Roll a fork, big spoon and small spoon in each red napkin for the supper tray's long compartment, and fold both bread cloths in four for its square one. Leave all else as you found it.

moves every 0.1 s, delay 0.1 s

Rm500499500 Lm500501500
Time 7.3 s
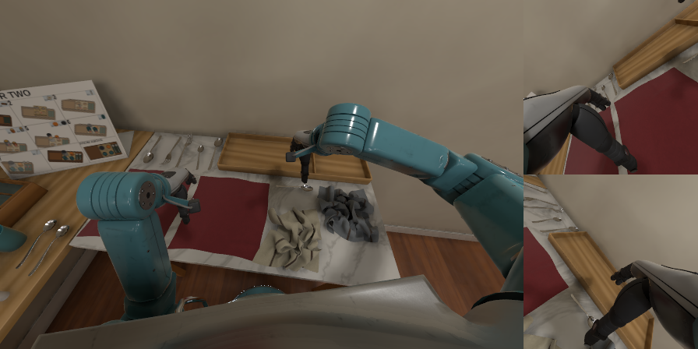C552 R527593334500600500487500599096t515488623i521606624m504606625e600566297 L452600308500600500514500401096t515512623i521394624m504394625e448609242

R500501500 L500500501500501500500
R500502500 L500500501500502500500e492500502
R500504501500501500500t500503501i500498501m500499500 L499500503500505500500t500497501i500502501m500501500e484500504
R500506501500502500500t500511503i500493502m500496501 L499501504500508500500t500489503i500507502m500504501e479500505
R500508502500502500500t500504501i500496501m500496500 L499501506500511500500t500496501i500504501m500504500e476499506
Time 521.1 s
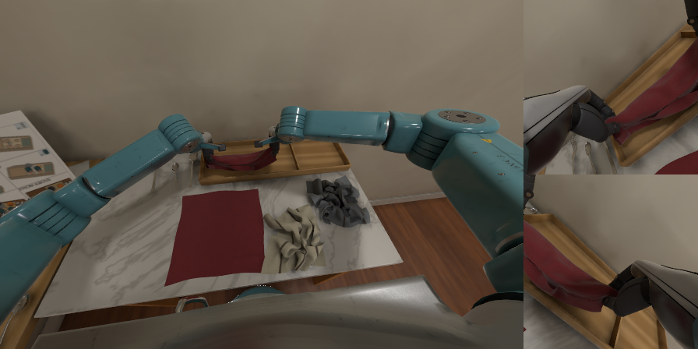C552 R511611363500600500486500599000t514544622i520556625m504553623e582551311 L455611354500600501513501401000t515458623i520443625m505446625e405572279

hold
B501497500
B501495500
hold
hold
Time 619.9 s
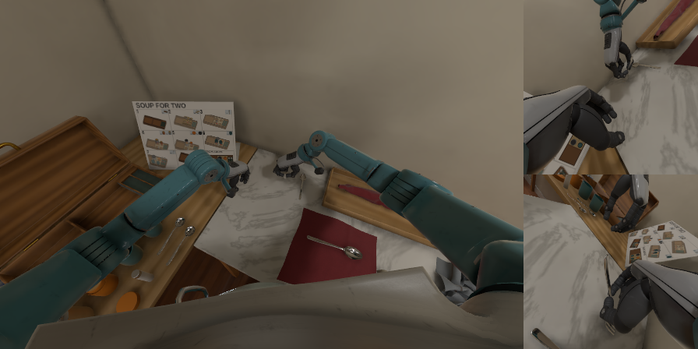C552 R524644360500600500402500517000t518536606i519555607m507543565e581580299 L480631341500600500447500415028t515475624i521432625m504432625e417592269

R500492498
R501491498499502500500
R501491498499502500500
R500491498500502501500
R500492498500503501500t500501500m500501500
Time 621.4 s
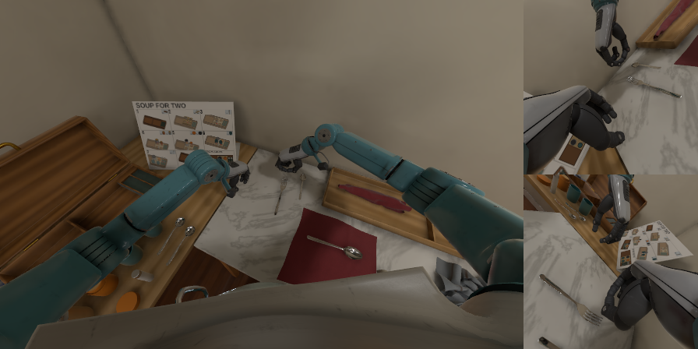C552 R524632357500600500404500527000t518540606i519552608m506544573e591576297 L480631341500600500447500415028t515475624i521432625m504432625e417592269

R500500500t500501501i500499502
Rt500493509i498510512m500497509
Rt500475518i497531519m499507533
Rt499456516i501544514m498543551
Rt497458508i501537505m498557542
Rt499471500i502524498
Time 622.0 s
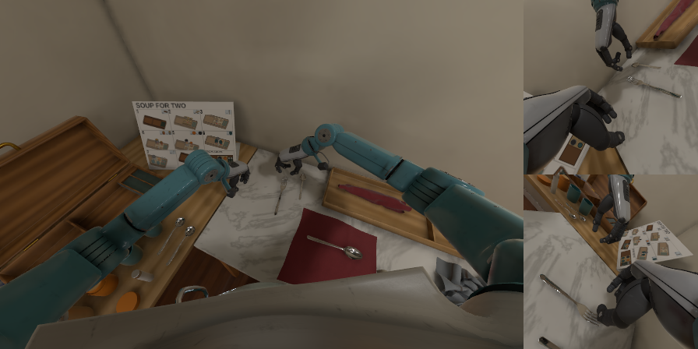C552 R524632357500600500404500527034t518517623i517581627m505551605e591576297 L480631341500600500447500415028t515475624i521432625m504432625e417592269

Rt499487498i503511498m500523503
Rt500494499m500513500
Ri502502499m500509500
hold
Rt499501500i499500500m500501500
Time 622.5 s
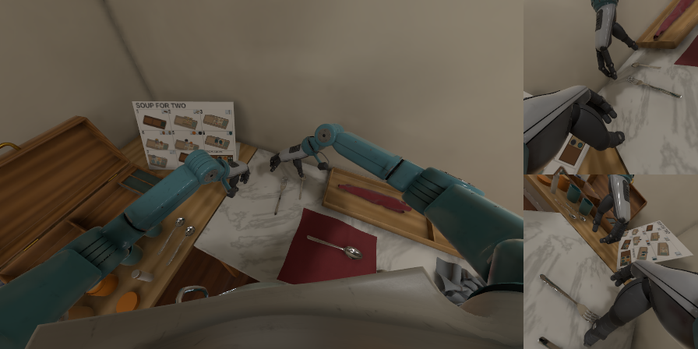C552 R524632357500600500404500527096t516487623i521605624m504604625e591576297 L480631341500600500447500415028t515475624i521432625m504432625e417592269

R499502499i500500501
R499503498t500505502i500496502
R499505497t500503501i500497501m500497500
R499506496t500505501i500495501m500495500
R499506496t500503501i500498500m500501500
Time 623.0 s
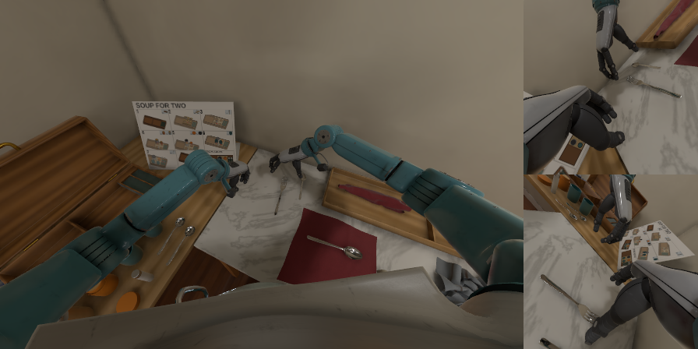C552 R524634356500600500404500527096t515491624i521602625m504603625e591577297 L480631341500600500447500415028t515475624i521432625m504432625e417592269

R498505496t500505501i500498500m500500501
R498505496t500501500i500499500m500498500
R498506496t500502500i500495500m500494500
R499506496t500502499m500497499
R499506496t500504500i500496500m500496500
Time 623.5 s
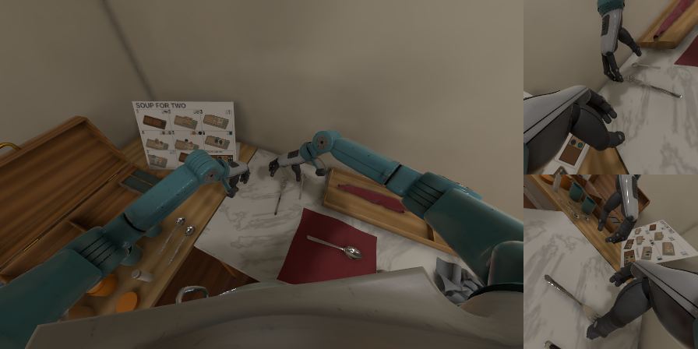C552 R523637354500600500404500527087t515496625i521596626m504599626e591578296 L480631341500600500447500415028t515475624i521432625m504432625e417592269

R498506497i500496500m500495500
R498506497t500504500i500496500m500495500
R498506496t500504500i500496500m500495500
R499506496i500496500m500495500
R499506496500501500500t500503500i500496500m500495500
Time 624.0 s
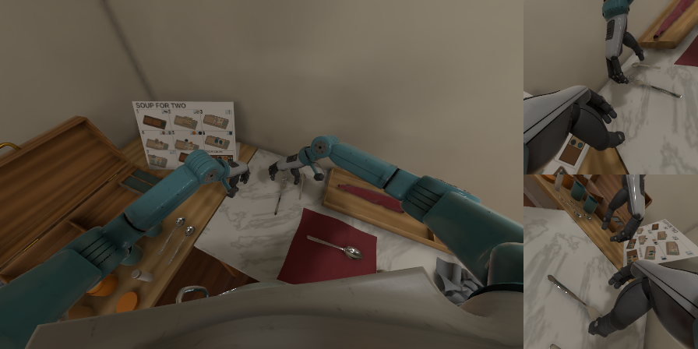C552 R522640352500600500404500527076t515501625i521591626m504594625e591580295 L480631341500600500447500415028t515475624i521432625m504432625e417592269

R498506496t500503500i500496500m500495500
R498505496t500503500i500496500m500495500
R498505497t500508500i500496500m500495500
R499506497t500503500i500496500m500495500
R499506496t500507500i500496500m500495500
